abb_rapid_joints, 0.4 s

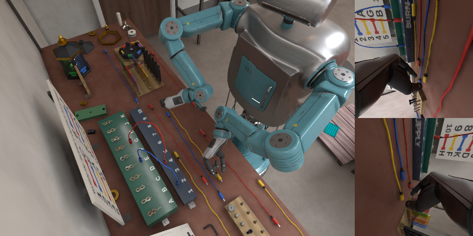R joints 99 16 -124 112 45 -111 87, 460 -207 41, 0 -77 -64, 100 -2 2, 9, tips 15 29 124, 15 64 126, 7 43 74. L joints 96 19 -121 114 38 -112 82, 461 209 38, 5 77 -64, -100 5 -2, 10, tips 15 -29 124, 15 -65 125, 7 -43 74. Torso joints 289. Base. Camera 753 401 890, -28 -48 -83, -85 52 -2
T_ROB_R: MoveAbsJ [99.0,15.9,-124.2,112.2,45.3,-110.8,86.9], vmax, fine, tool0;
T_ROB_R: g_MoveTo 9.4;
T_ROB_R: Set_thumb [15.3,29.4,124.2];
T_ROB_R: Set_index [15.5,64.4,125.6];
T_ROB_R: Set_middle [6.6,43.2,74.2];
T_ROB_L: MoveAbsJ [95.7,19.2,-121.5,114.4,38.3,-112.0,82.0], vmax, fine, tool0;
T_ROB_L: g_MoveTo 10.0;
T_ROB_L: Set_thumb [15.4,-28.9,124.0];
T_ROB_L: Set_index [15.3,-64.6,125.5];
T_ROB_L: Set_middle [6.6,-43.2,74.3];
Set_torso [288.6];
Set_base [0.0,0.0,0.0];

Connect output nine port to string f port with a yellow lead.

T_ROB_R: MoveAbsJ [96.7,15.4,-125.2,111.0,43.2,-110.3,88.4], vmax, fine, tool0;
T_ROB_R: g_MoveTo 10.0;
T_ROB_R: Set_thumb [15.7,29.9,124.2];
T_ROB_R: Set_index [15.9,64.2,124.9];
T_ROB_R: Set_middle [6.5,43.3,74.3];
T_ROB_L: MoveAbsJ [93.7,18.6,-122.2,112.5,36.8,-111.5,83.2], vmax, fine, tool0;
T_ROB_L: Set_thumb [15.4,-29.7,124.0];
T_ROB_L: Set_index [15.2,-64.9,125.4];
T_ROB_L: Set_middle [6.6,-43.4,73.7];
Set_base [0.1,0.0,0.0];
